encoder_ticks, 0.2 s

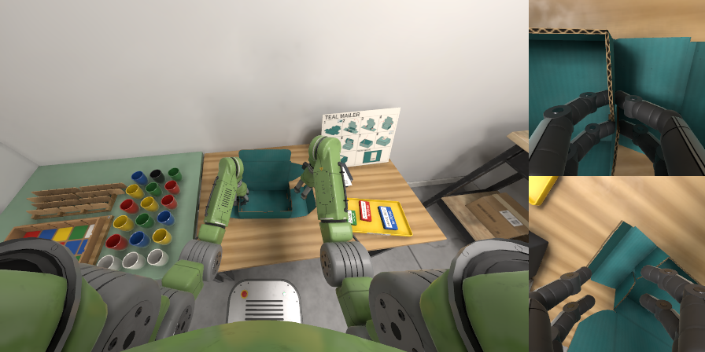R joints -3 -21 78 56 126 140 -3, 492 -181 163, 7 0 -100, -66 75 -5, 54, tips 19 -35 146, 18 35 147, -18 35 147, -18 -34 147. L joints -10 -1 36 68 135 128 55, 502 121 41, 1 0 -100, 0 100 0, 0, tips 18 2 145, 18 -11 146, -18 -7 143, -18 7 143. Torso joints 761. Base. Head 0 54. Camera 103 0 798, 58 0 -81, 0 -100 0
2020,1809,2932,2687,3478,3642,2016,54,19,-35,146,18,35,147,-18,35,147,-18,-34,147,1933,2033,2455,2824,3579,3503,2671,0,18,2,145,18,-11,146,-18,-7,143,-18,7,143,761,0,0,2048,2049,2667

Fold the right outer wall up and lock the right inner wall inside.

2085,1795,2963,2658,3516,3595,1786,54,19,-35,146,18,35,147,-18,35,147,-18,-35,146,1934,2041,2445,2813,3584,3495,2675,0,18,-13,136,18,8,138,-18,8,136,-18,-8,136,761,0,0,2048,2050,2667
